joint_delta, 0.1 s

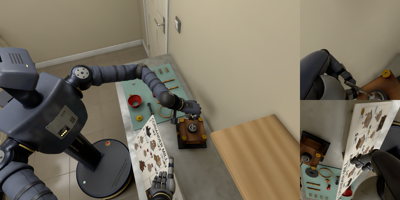R joints 89 14 -61 49 -72 97 -62, 624 8 374, -24 94 -24, 1 -25 -97, 96, tips 15 -12 123, 21 106 124, 4 106 125, -13 107 122, -28 104 102. L joints 60 49 -52 100 27 -85 63, 646 324 231, 20 10 -98, -88 -42 -22, 0, tips 15 -36 124, 16 -55 126, 6 -44 65, -10 -43 57, -22 -41 52. Torso joints 761. Base. Camera 660 -136 1019, -29 50 -82, 91 41 -7

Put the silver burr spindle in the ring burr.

R500500500501500500501500t500500500r500500500 L497500500501498502502500t501493497i501507497m500500501r500501500l500500501 B500500500
